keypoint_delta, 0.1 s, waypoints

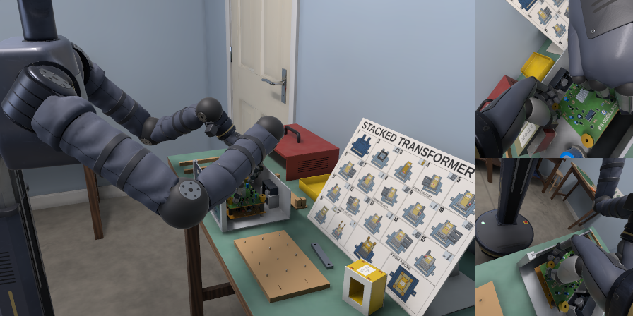R -26 504 998, 0 100 -1, -82 0 57, 13, tips 14 32 125, 24 60 125, 6 59 125, -10 40 66, -22 40 59. L 18 506 1127, -1 100 1, -100 -1 8, 11, tips 15 -33 124, 23 -58 125, 6 -59 124, -10 -40 64, -21 -39 58. Base. Camera 1397, -1 37 93, 100 2 0

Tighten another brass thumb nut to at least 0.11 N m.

R499500499486500505515500498t501506498i500499500m500500500r500500500l500500500 L500499501514499504490499496t501491497i500502499m500502499l501500499 B500500500
